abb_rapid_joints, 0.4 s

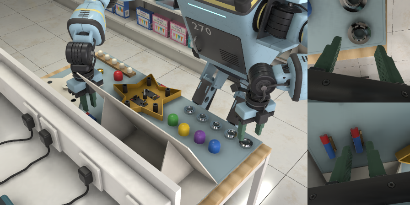R joints 129 8 -127 56 -57 70 127, 639 -114 69, -1 1 -100, -100 -1 1, 23. L joints 128 79 -110 131 86 -83 119, 365 357 64, 0 1 -100, -93 38 0, 54. Torso joints 414. Base. Camera 1117 694 809, -55 -56 -62, -71 71 -1
T_ROB_R: MoveAbsJ [129.1,8.2,-127.1,55.7,-56.8,70.2,126.5], vmax, fine, tool0;
T_ROB_R: g_MoveTo 23.4;
T_ROB_L: MoveAbsJ [127.6,79.5,-109.9,131.1,85.7,-82.5,119.3], vmax, fine, tool0;
T_ROB_L: g_MoveTo 54.5;
Set_torso [414.4];
Set_base [0.0,0.0,0.0];

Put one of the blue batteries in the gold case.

T_ROB_R: MoveAbsJ [128.6,7.8,-127.0,54.8,-57.1,70.0,125.9], vmax, fine, tool0;
Set_base [-0.1,0.0,0.0];
